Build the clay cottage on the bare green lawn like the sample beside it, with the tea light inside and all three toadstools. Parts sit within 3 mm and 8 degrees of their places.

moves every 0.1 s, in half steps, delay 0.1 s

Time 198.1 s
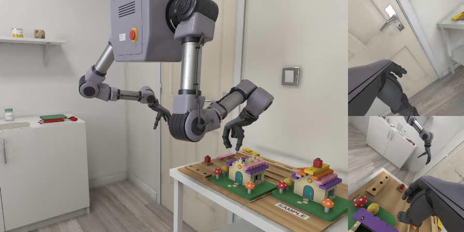C510 R557577511500600500442500582030t515524624i522569626m505569625r489540566l473538559e508543452 L484585635499600500419500441096t515512623i526395624m505394625r484394622l460398603e396524579

B540549500
B540549500
B538547500
B533540500
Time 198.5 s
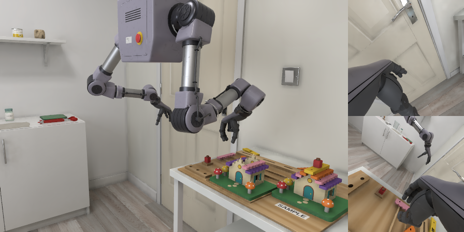C510 R558577534500600500442500582030t515524624i522569626m505569625r489540566l473538559e509543471 L485585658499600500419500441096t515512623i526395624m505394625r484394622l460398603e397524598

B525531500
B516520500
B507509500
hold
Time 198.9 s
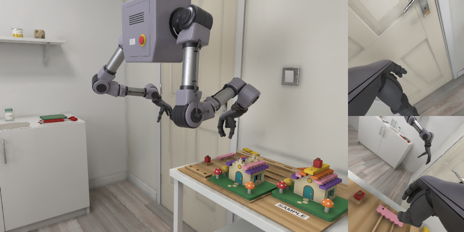C510 R559577550500600500442500582030t515524624i522569626m505569625r489540566l473538559e510543490 L486585674499600500419500441096t515512623i526395624m505394625r484394622l460398603e398524617

hold
hold
hold
hold
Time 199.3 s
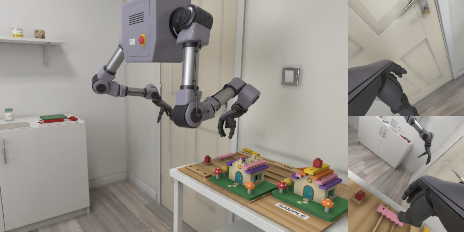C510 R559577549500600500442500582030t515524624i522569626m505569625r489540566l473538559e510543489 L486585673499600500419500441096t515512623i526395624m505394625r484394622l460398603e398524616

hold
R500504500
R501514502
R503532500
R503550500
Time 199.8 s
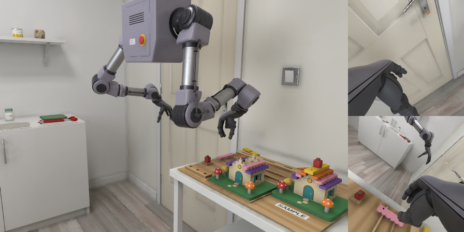C510 R559578549500600499442500582030t515524624i522569626m505569625r489540566l473538559e510543490 L486585673499600500419500441096t515512623i526395624m505394625r484394622l460398603e398524616

R502558499
R502554499
R502536499
R501518502
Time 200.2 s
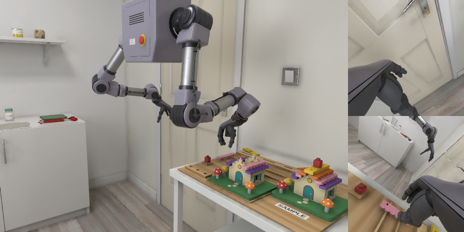C510 R560590549499600499442500582030t515524624i522569626m505569625r489540566l473538559e509543491 L486585673499600500419500441096t515512623i526395624m505394625r484394622l460398603e398524616

R501506502
hold
hold
hold
R499510498
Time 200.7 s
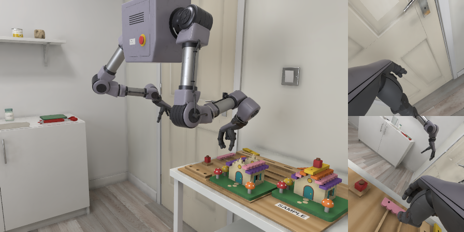C510 R560591549500600500442500582030t515524624i522569626m505569625r489540566l473538559e508543491 L486585673499600500419500441096t515512623i526395624m505394625r484394622l460398603e398524616

R499520498502500499500
R499530498
R500534500
R501532502
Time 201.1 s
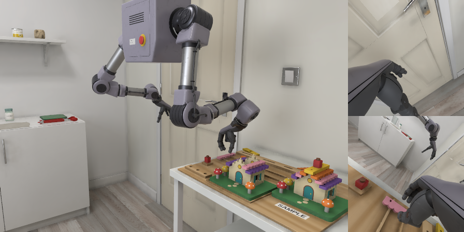C510 R560595549500600500442500582030t515524624i522569626m505569625r489540566l473538559e508543491 L486585673499600500419500441096t515512623i526395624m505394625r484394622l460398603e398524616

R501526502
R500516500
R500510500
hold
